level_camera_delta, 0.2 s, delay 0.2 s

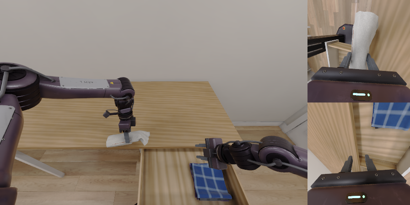R 215 552 221, -34 85 40, 0 42 -91, 38. L -134 558 299, 1 94 -34, -3 34 94, 45. Base. Head 0 45. Camera 1482, 0 71 70, 100 0 0

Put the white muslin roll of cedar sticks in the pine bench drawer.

R500500500 L500500500500500500498 B497483500 E500500
